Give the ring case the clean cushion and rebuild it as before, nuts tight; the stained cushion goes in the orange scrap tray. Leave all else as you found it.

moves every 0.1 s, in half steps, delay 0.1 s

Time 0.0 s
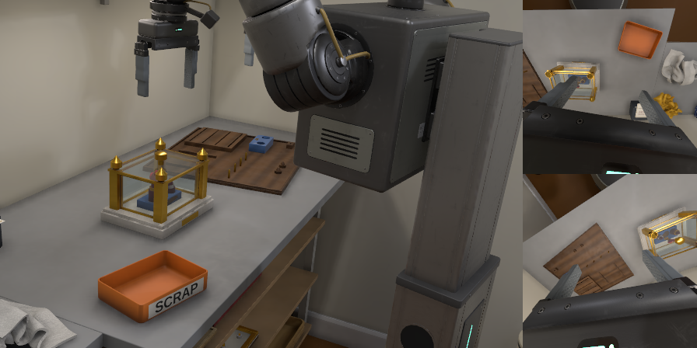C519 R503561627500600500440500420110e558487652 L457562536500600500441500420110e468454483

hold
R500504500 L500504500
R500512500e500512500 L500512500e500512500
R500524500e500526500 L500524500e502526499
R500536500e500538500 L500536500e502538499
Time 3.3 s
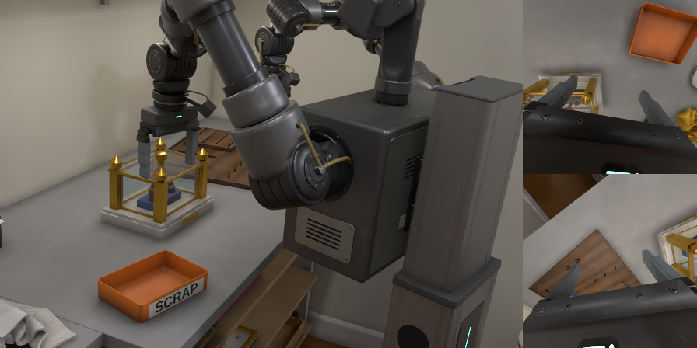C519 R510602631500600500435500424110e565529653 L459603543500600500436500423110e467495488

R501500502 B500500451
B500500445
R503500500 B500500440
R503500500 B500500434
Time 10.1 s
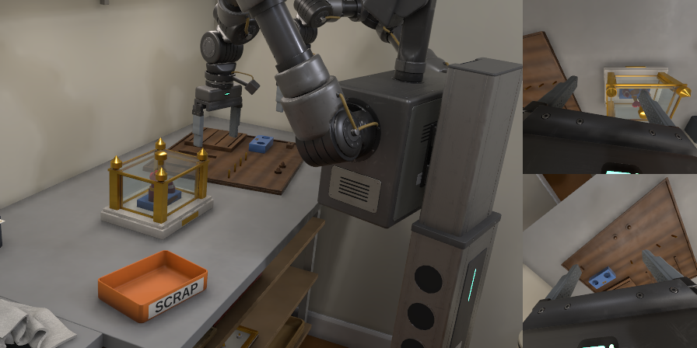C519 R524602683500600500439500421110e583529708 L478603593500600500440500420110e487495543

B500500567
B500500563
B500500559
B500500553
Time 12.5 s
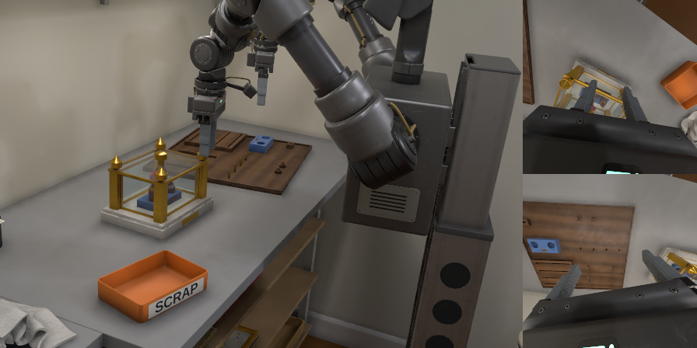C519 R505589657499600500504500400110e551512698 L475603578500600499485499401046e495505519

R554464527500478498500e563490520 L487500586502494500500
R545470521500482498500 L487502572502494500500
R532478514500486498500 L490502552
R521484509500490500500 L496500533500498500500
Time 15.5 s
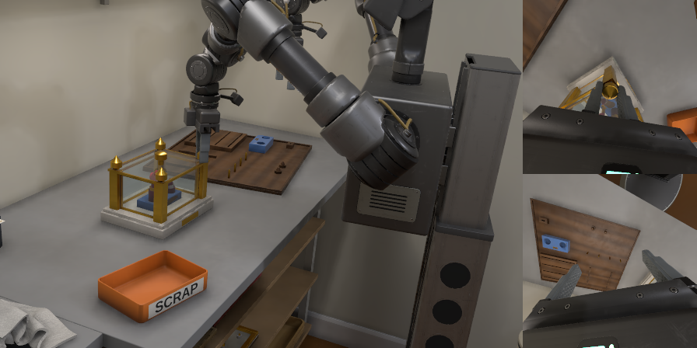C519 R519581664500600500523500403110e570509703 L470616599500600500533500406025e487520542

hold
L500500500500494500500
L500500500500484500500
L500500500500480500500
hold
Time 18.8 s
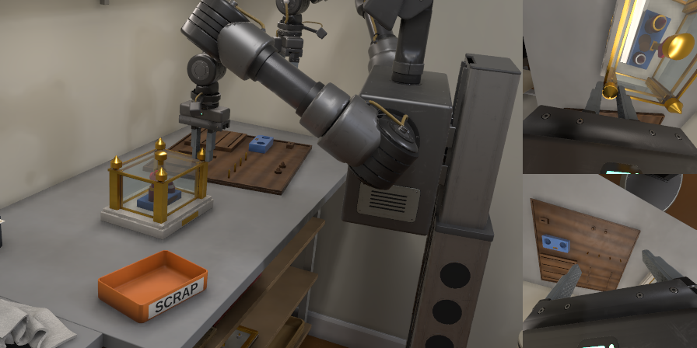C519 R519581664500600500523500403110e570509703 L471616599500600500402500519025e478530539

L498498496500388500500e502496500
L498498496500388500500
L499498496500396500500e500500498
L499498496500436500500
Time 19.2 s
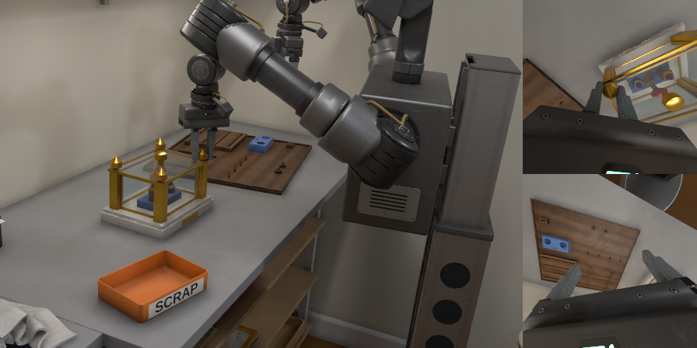C519 R519581664500600500523500403110e570509703 L471616599500600500419500442025e478531539

L499498496500476500500
hold
hold
L500500498500500500500
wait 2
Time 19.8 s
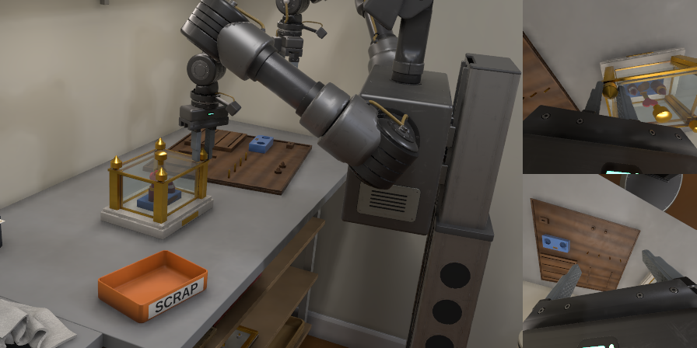C519 R519581664500600500523500403110e570509703 L471616599500600500426500433025e478531539

hold
L500500500500500500500
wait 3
L500500498500502500510
L500500498500508500508
L500500496500520500500
L500498498500554500500
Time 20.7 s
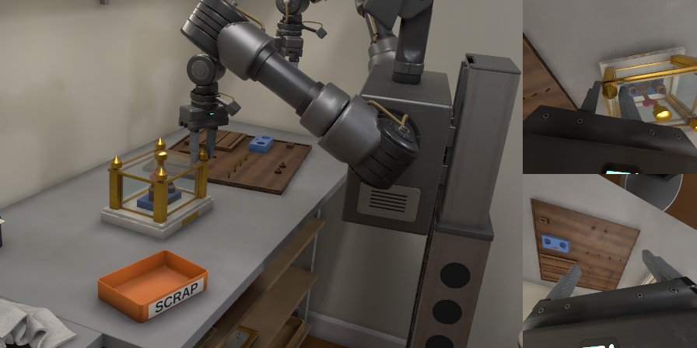C519 R519581664500600500523500403110e570509703 L470616599500600500424500435035e478530539

L500498498500586500500
L502500500500602500500e514478502
L500500500500606500500
L500498500500604500500
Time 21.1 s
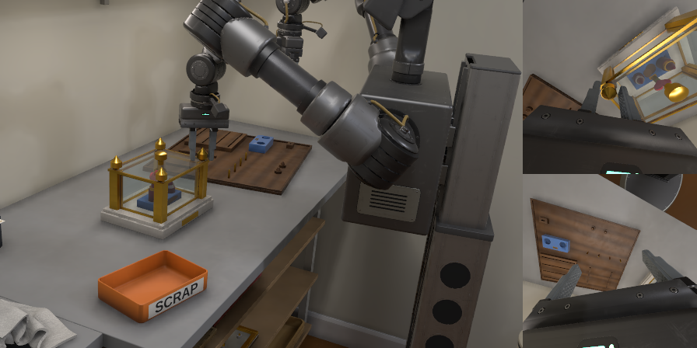C519 R519581664500600500523500403110e570509703 L470616598500600500400500495033e481526539

L500500500500604500500
L502500500500606500500e519476508
L502500500500606500500
L500498500500604502500
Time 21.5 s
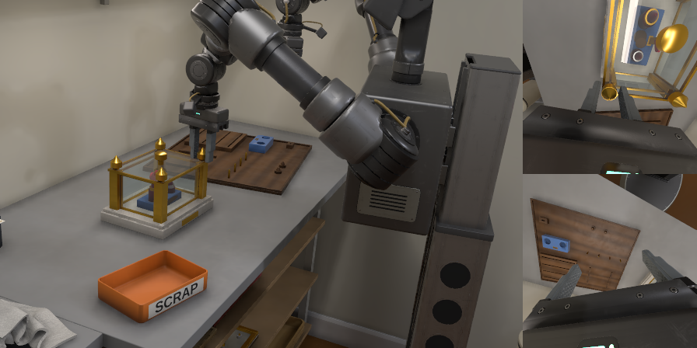C519 R519581664500600500523500403110e570509703 L470616599500600500420500560033e484523540

L500500500500606502500
L500500500500606500500e519480510
L500500498500606500500
L500498500500606500500
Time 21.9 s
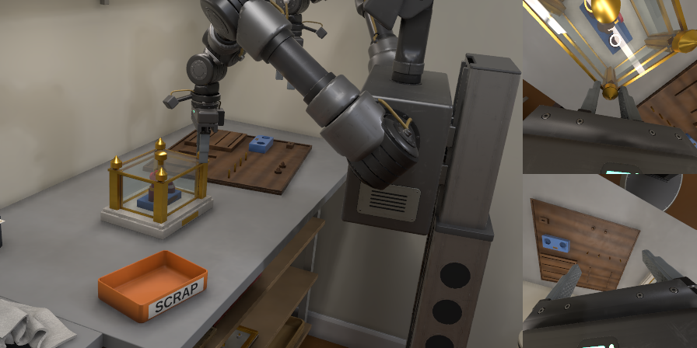C519 R519581664500600500523500403110e570509703 L470616599500600500496500600033e488518542

L500500500500606500500
L500500500500604500500
L500500500500604500500e509492505
L500498500500606500500e500500498
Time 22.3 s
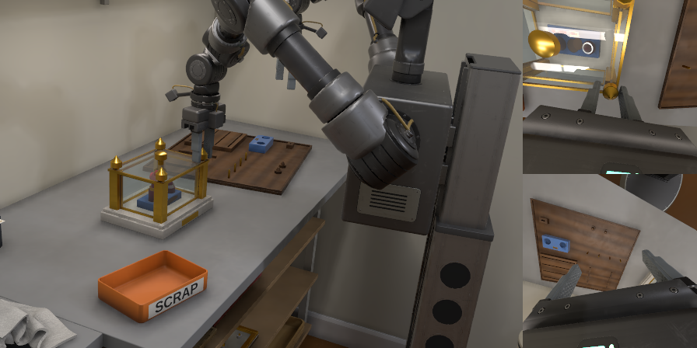C519 R519581664500600500523500403110e570509703 L471616599500600500560500580033e491516544

L500500500500604500500
L500500498500606500500e498502498
L500500500500606500500
L500500500500604500500e498502498
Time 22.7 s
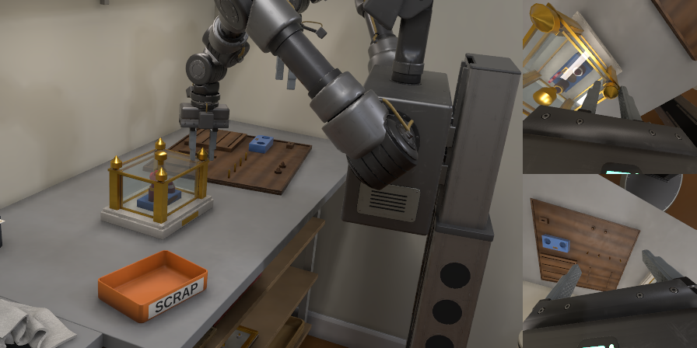C519 R519581664500600500523500403110e570509703 L471616599500600500600500503033e491515544

L500498500500598500500
L500500500500560500500e498502496
L500500500500522500500
hold
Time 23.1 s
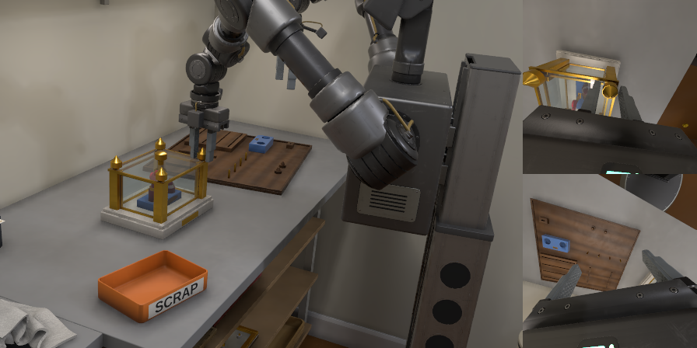C519 R519581664500600500523500403110e570509703 L471616599500600500586500449033e491516544

hold
L500500500500492500487
L500500500500480500500
L500500500500446500500
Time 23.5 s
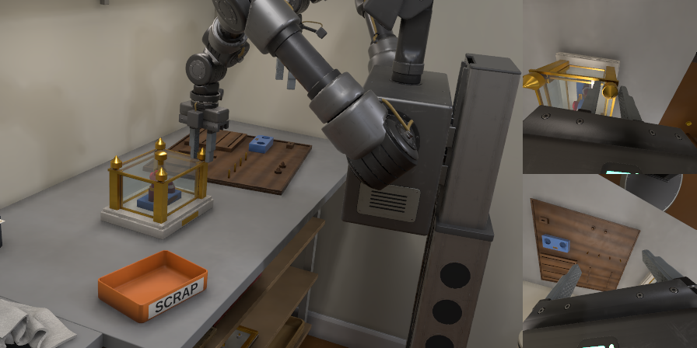C519 R519581664500600500523500403110e570509703 L470616599500600500587500450033e491516544

L500498500500414500500
L500500500500398500500
L500500500500394500500
L498500500500394500495e485514490
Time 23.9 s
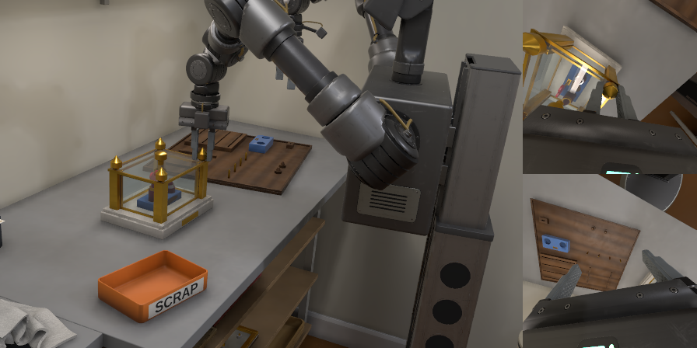C519 R519581664500600500523500403110e570509703 L471616599500600500600500504023e488519542

L498498500500394502500
L498498498500394502500
L498498498500396500500
L498498498502394500500
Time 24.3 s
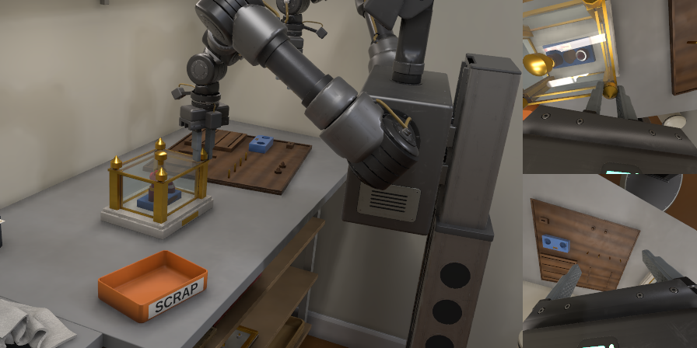C519 R519581664500600500523500403110e570509703 L471616599500600500568500574023e484523541

L498498498502394502500
L496498499500394500500e487516496
L496498499500394500500
L498500496500394500500
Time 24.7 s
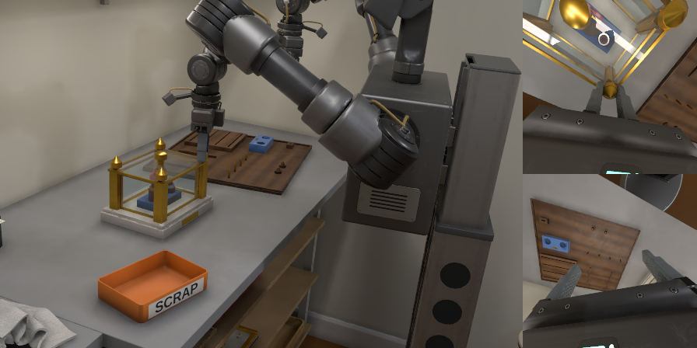C519 R519581664500600500523500403110e570509703 L471616599500600500496500600023e480527539

L498500496500394500500e492512497
L498498496500394500500e502498500
L498498496500394500500
L498498496500394500500e502498498
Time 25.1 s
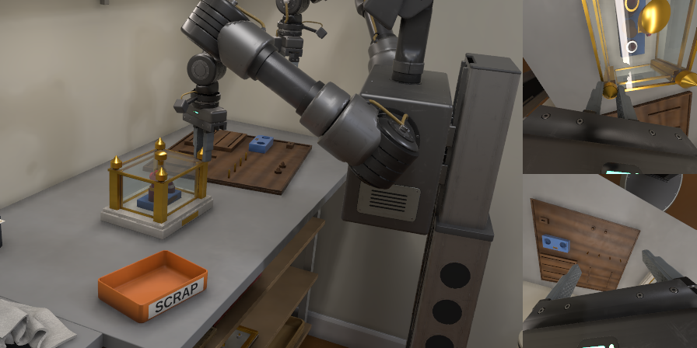C519 R519581664500600500523500403110e570509703 L471616599500600500426500567023e479530539

L498498496500394500500e502496500
L498498496500394500500e502496500
L499498494500394500500e500498498
L499498494500394500500
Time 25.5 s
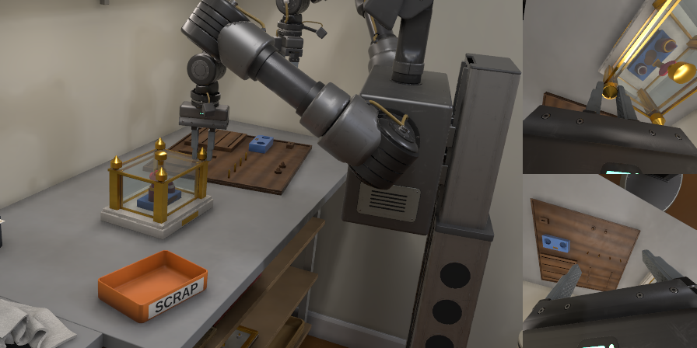C519 R519581664500600500523500403110e570509703 L471616599500600500400500495023e479530539

L499498496500402500500e496506499
L499498496500438500500
hold
hold
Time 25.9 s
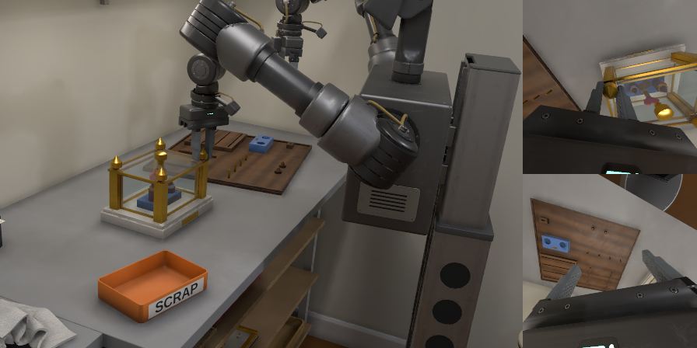C519 R519581664500600500523500403110e570509703 L471616599500600500424500435023e478531539

hold
L499500496500508500510
L499500496500520500500
L499500496500554500500e510484501
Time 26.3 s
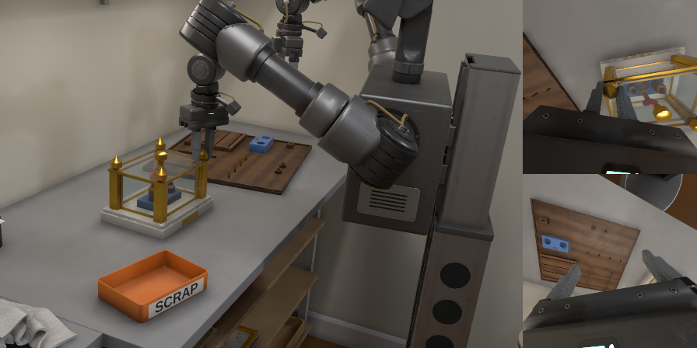C519 R519581664500600500523500403110e570509703 L470616599500600500423500436030e478531539

L500498500500588500500
L502498500500602500500
L502500500500606500500e515478504
L500500500500606500500
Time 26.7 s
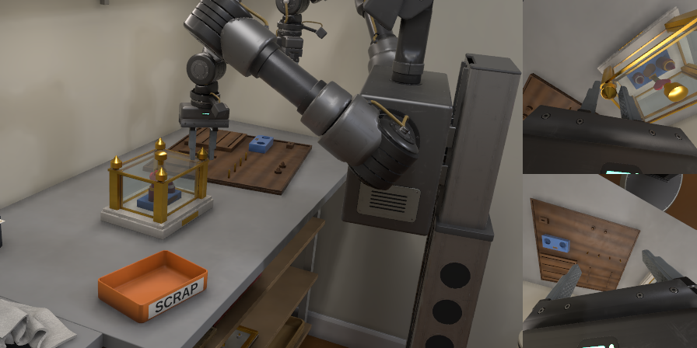C519 R519581664500600500523500403110e570509703 L470616598500600500401500484033e480528539

L500500500500606500500
L500500500500604500500
L500500500500604500500e519476508
L500498500500606502500
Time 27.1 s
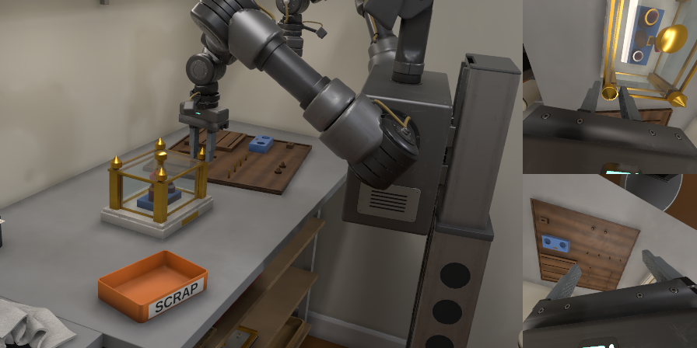C519 R519581664500600500523500403110e570509703 L470616599500600500419500559033e483524540

L502498500500606502500
L502500500500606500500
L500500498500606500500e519482510
L500500498500606500500
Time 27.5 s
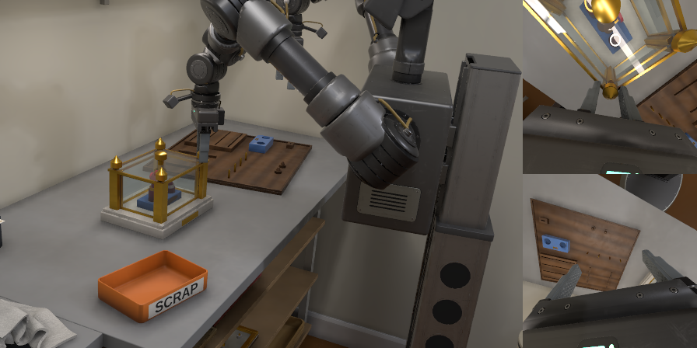C519 R519581664500600500523500403110e570509703 L471616599500600500495500600033e488518542

L500500500500606500500
L500500500500604500500
L500500500500606502500e509492505
L500498500500606502500e498502498
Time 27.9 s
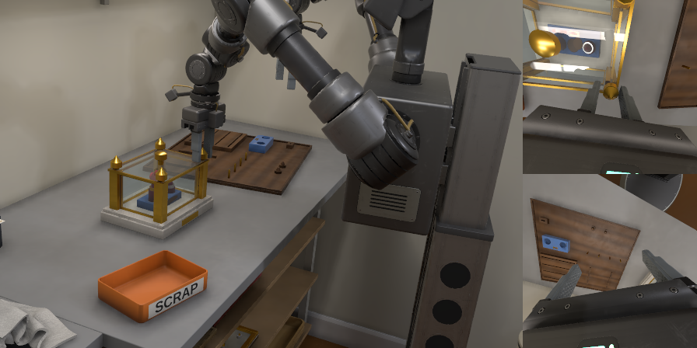C519 R519581664500600500523500403110e570509703 L470616598500600500568500573033e491515544

L500498500500604500500
L500500500500604500500e500500500
L500500500500606500500e500500500
L500500500500604500500e498502498
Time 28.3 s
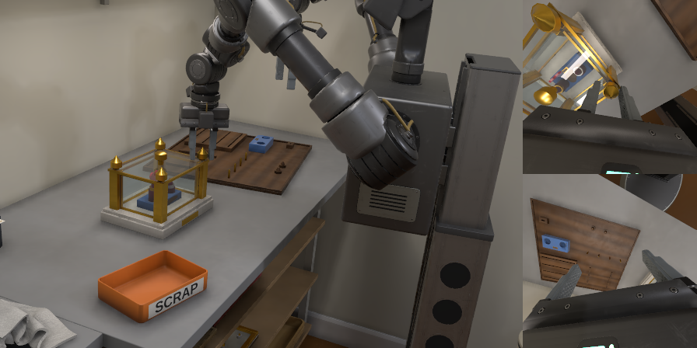C519 R519581664500600500523500403110e570509703 L470616599500600500599500513033e491515544

L500500500500598500500
L500500500500564500500
hold
hold
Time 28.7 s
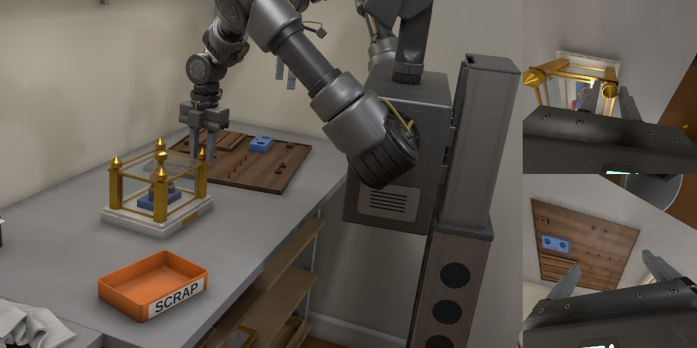C519 R519581664500600500523500403110e570509703 L470616599500600500586500449033e492515544

hold
L500500498500494500487
L500500498500480500500
L500500500500446500500
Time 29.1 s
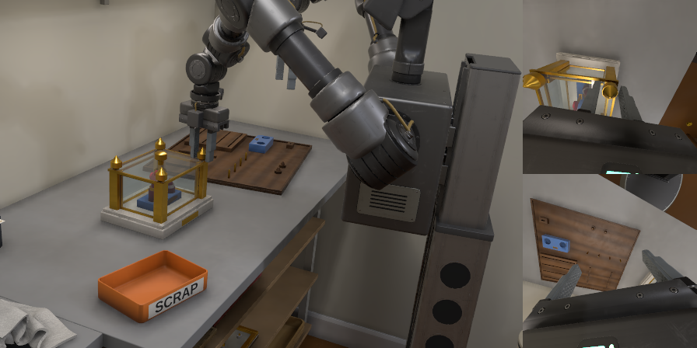C519 R519581664500600500523500403110e570509703 L470616599500600500587500450033e492515544

L500500500500414500500
L500500500500398500492
L500500500500394500500
L498500500500394500500
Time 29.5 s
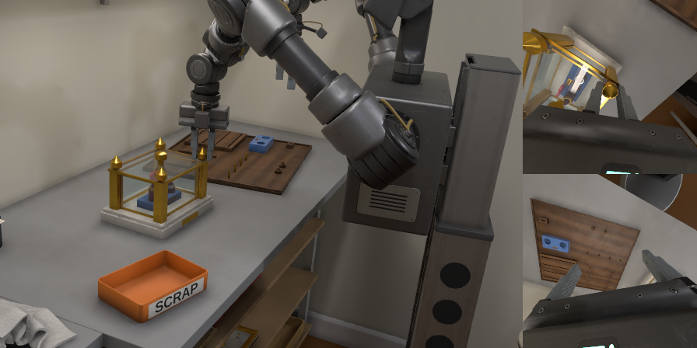C519 R519581664500600500523500403110e570509703 L471616598500600500600500504025e489518542

L498500500500394500500
L498500500502394500500e485516492
L496500501502394500500
L496500501500394500500
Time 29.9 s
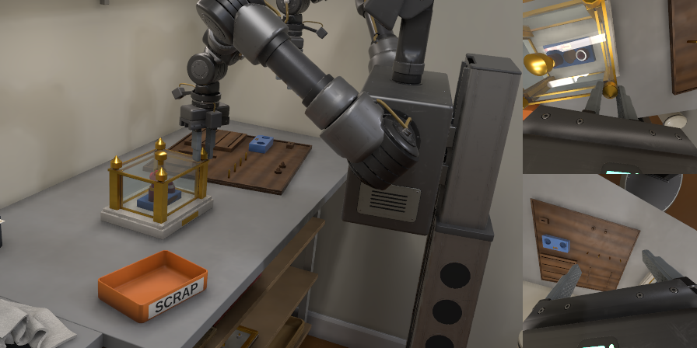C519 R519581664500600500523500403110e570509703 L471616599500600500568500574025e485522541

L496500499500394500500
L496500499500394500500
L496500499500394500500
L496500497500394502500e487516496
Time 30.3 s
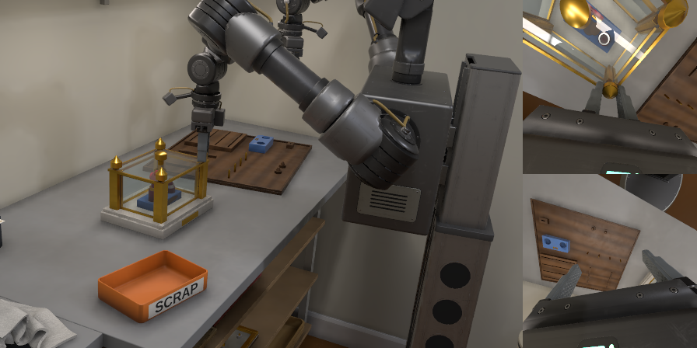C519 R519581664500600500523500403110e570509703 L471616599500600500486500599025e480528539

L496500497500392502500
L496500497500394500500e496506497
L496500497500394500500e502498498
L495500495500394500500
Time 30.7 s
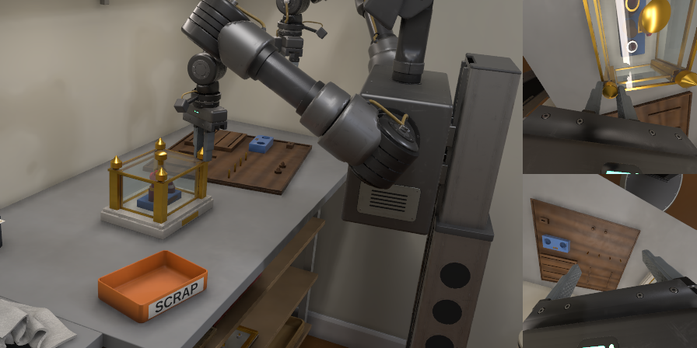C519 R519581664500600499523500403110e570509703 L471616599500600500426500567025e479530539

L497500494500394500500e500498498
L497500494500394500500
L497500494500396500500e504494499
L497500494500394500500
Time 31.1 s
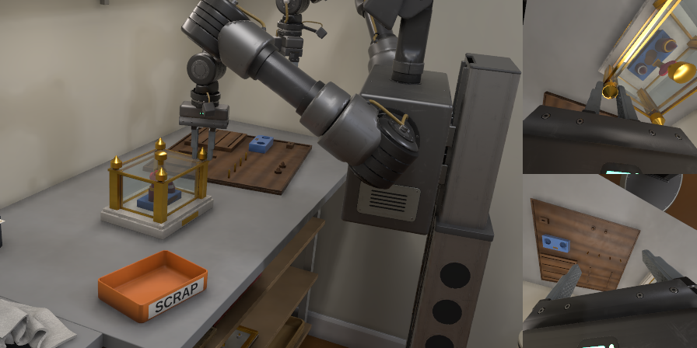C519 R519581664500600500523500403110e570508703 L471616599500600500400500494025e478530539

L499500494498402500500e496506499
L499500494498438500500
L499500496500478500500
hold
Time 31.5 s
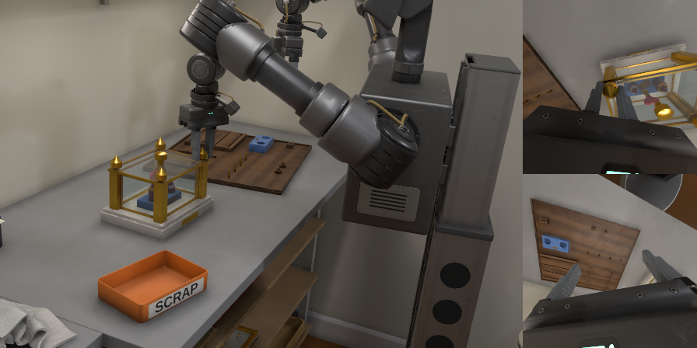C519 R519581664500600500523500403110e570508703 L470616599500600500424500435025e478531539

hold
L500500498500500500500
hold
hold
hold
L500500500500500500500
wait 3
L500500498500502500510
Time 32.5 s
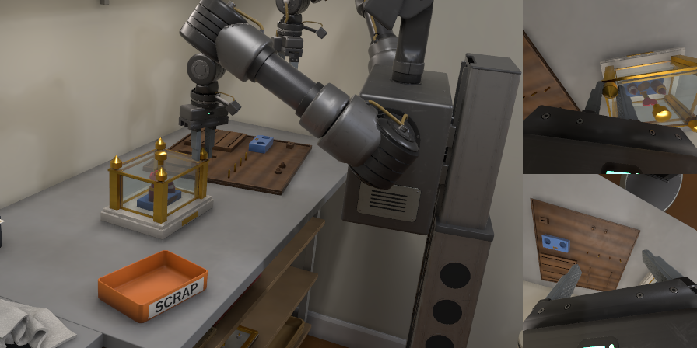C519 R519581664500600500523500403110e570508703 L470616599500600500426500433025e478531539

L500500498500508500508
L500500496500520500500
L502498498500554500500
L502498498498588500500
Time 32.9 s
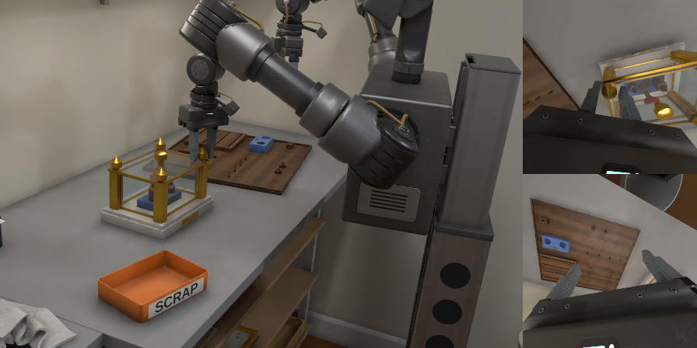C519 R519581664500600500523500403110e570508703 L470616599500600500418500443033e478531539

L500500500498602500500e515478506
L500500500500604500500
L500500500500604500500
L500500498500606500500e517478506
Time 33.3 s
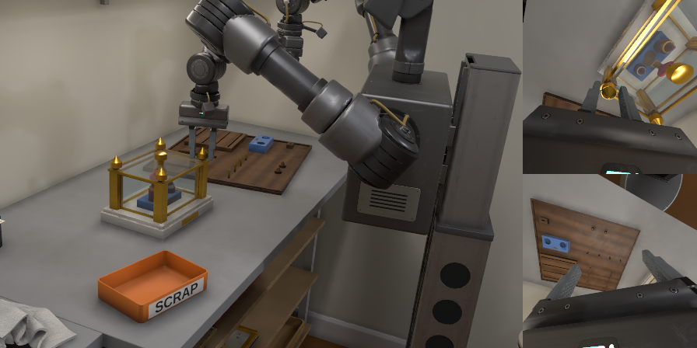C519 R519581664500600500523500403110e570508703 L470616599500600500403500524033e481526539

L500500500500606500500
L502500500500606500500
L502498500500604500500
L500498500500604500500e519478508
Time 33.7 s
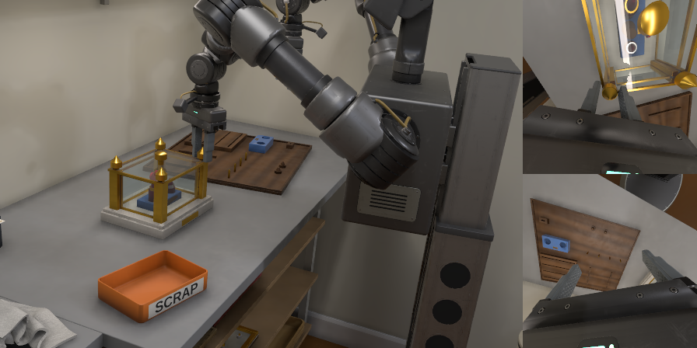C519 R519581664500600500523500403110e570508703 L471616599500600500449500586033e484522541

L500500500500606500500
L500500500500606500500
L500500500500606502500e521480507
L500500500500604500500
